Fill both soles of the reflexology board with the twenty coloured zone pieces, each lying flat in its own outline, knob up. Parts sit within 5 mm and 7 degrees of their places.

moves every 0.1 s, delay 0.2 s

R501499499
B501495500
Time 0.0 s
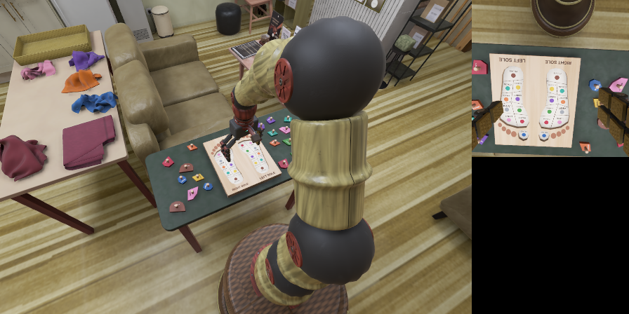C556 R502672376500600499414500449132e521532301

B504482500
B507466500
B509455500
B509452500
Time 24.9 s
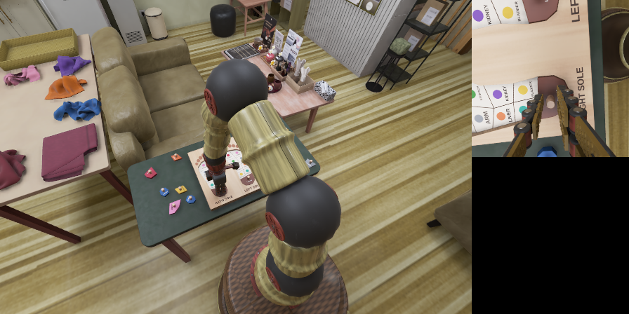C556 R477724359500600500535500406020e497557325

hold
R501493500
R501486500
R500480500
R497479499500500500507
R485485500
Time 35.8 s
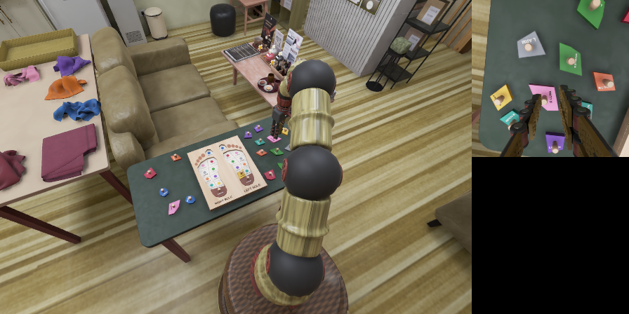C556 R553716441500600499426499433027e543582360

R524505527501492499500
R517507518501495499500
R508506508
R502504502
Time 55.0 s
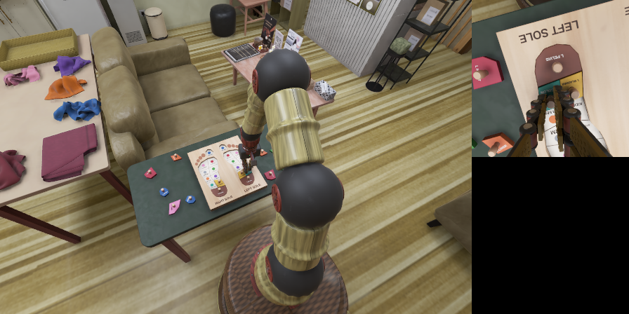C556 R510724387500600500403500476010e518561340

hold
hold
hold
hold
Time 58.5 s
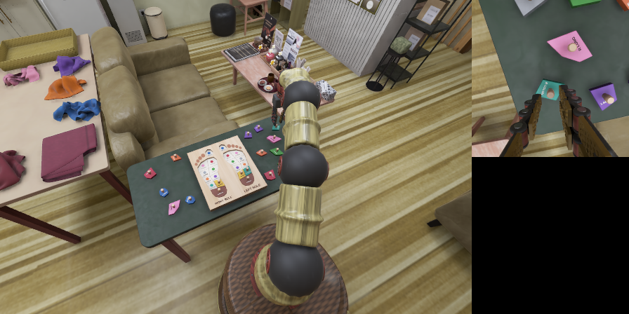C556 R553720464500600500403500476027e542602370

R500516498
R500516498500500500493
R500512498
R499507499
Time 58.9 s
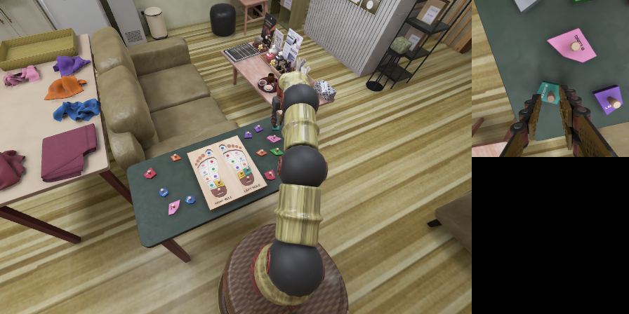C556 R553726464500600499403500476027e542605371

hold
R499499498
hold
R500498498500500500486
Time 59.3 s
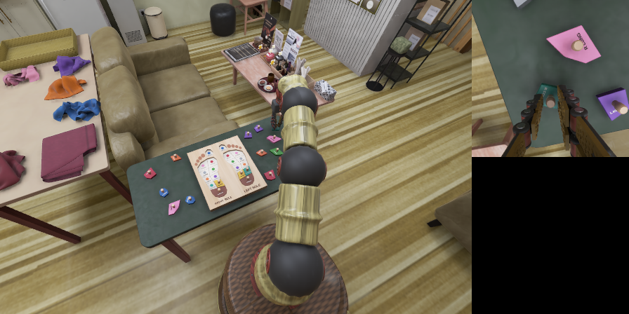C556 R553729464500600499403500476020e542608372

hold
hold
R500498498
hold
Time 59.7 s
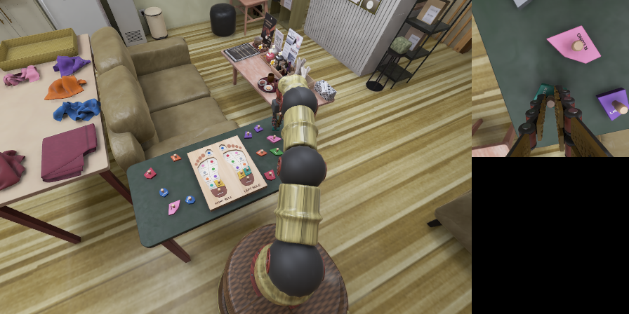C556 R553729464500600499403500476012e542608372

hold
hold
hold
hold
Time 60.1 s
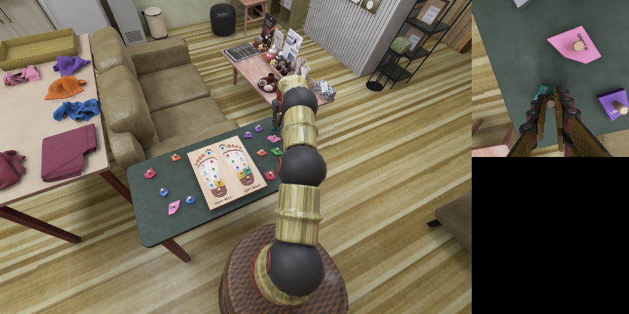C556 R553729464500600499403500476011e542608372

hold
hold
hold
R499498498
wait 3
R499491498
R499484497
R495473494501501500500
R490469487500503500500
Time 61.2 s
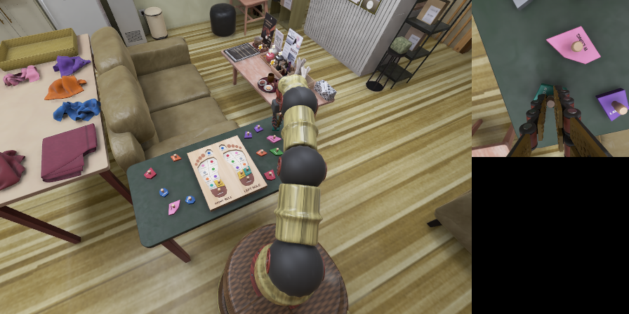C556 R553728463500600499403500476010e542605371

R480466477500507500500
R471470467499509500500
R464478460499511500500
R461487457499512500500
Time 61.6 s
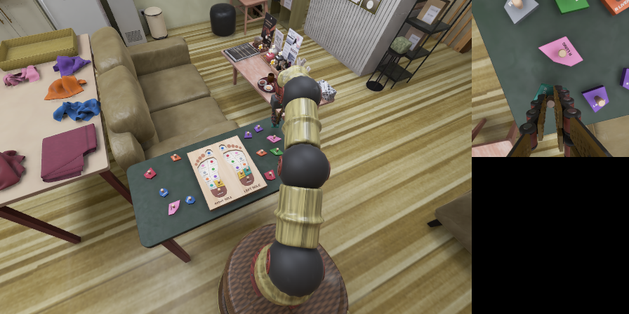C556 R549717459500600500402500481010e539594367

R461495455499513501500
R461498456499513501500
R461499456499513501500
R460498456499513500500
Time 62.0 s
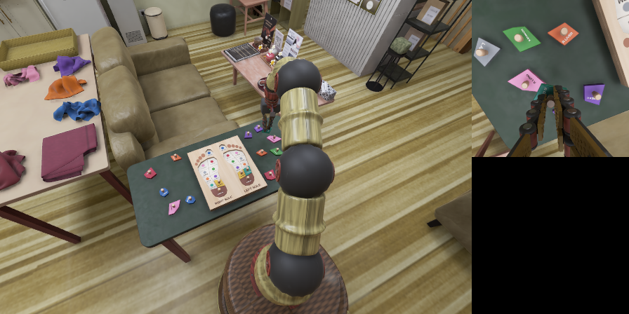C556 R532711440500600500400500500010e530574356

R460498455500513500500
R460498455500513500500
R461498455499513501500
R461498456499512501500
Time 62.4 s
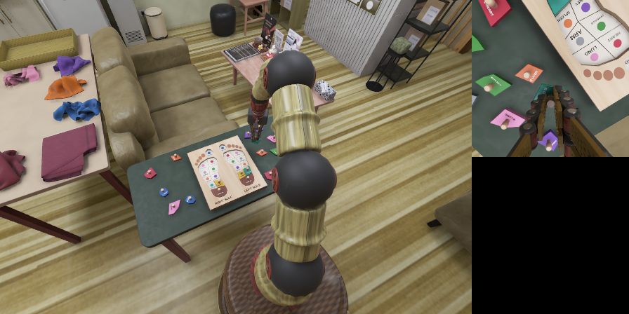C556 R516712422501600501402501519010e521565347

R461498456499512501500
R460498456500513501500
R460498456500513501500
R460499456499513500500
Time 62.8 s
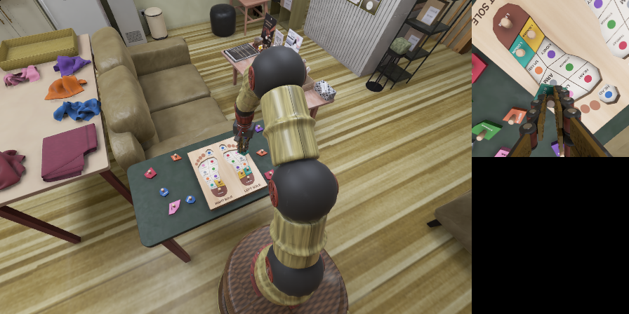C556 R500711404500600500407500537010e513559338

R461498456499513500500
R461499457499513501500
R461499457499512501500
R463500458499512501500
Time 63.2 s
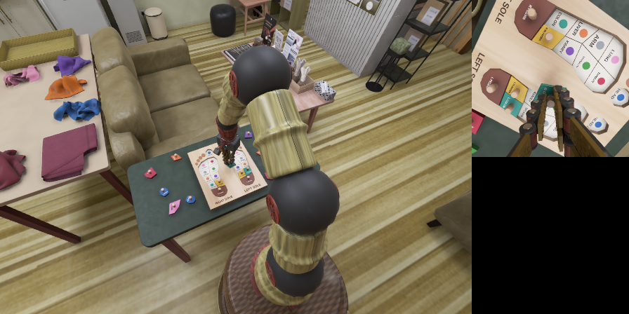C556 R486711388501600500414501552010e506555331

R469505464500510501500
R476509473500508501500
R486513485499505501500
R495514494
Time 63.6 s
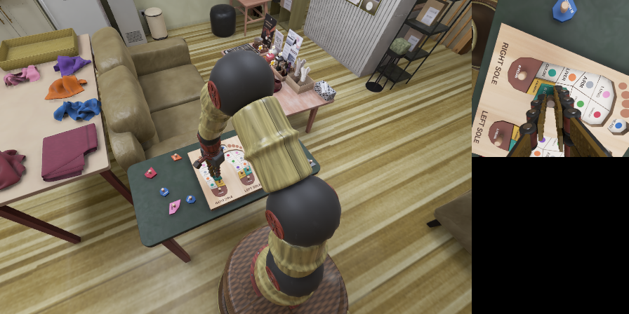C556 R470713370501600501425500566010e496554323

R500513499
R501508500
R501503499
hold
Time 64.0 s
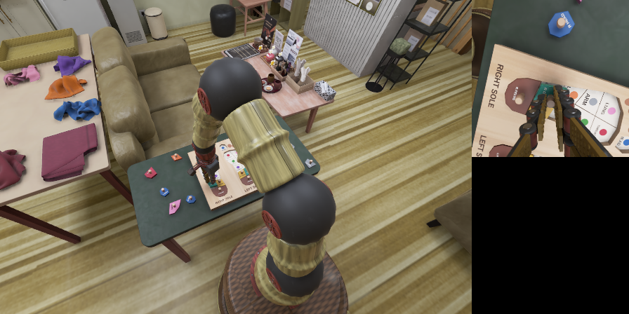C556 R467719367500600499427501569010e494557325

hold
hold
hold
hold
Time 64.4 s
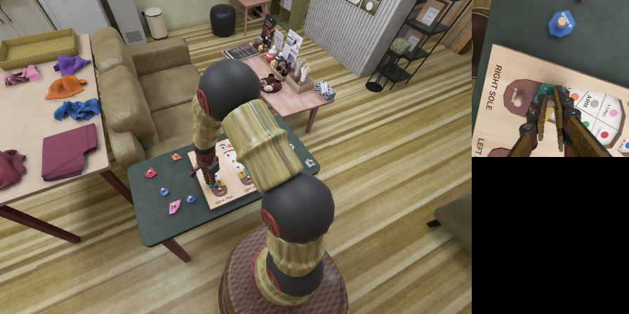C556 R467719367500600500427500569010e494557325

R502499501
R503499501
hold
hold
R501498500
